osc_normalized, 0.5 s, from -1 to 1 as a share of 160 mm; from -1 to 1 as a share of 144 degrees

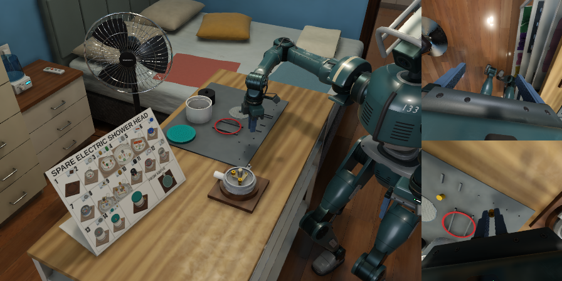R 328 -412 895, 0 -1 -100, 40 92 -1, 13. L 436 276 1037, 1 0 -100, 22 -98 0, 110. Base. Camera 1212 490 1802, -47 -63 -61, -80 60 0

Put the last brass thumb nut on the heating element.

[0.431, 0.416, 0.113, -0.001, 0.003, 0.137, 0.84, 0.000, 0.000, 0.000, 0.000, 0.000, 0.000, -1.00, 0.000, 0.000, 0.000]
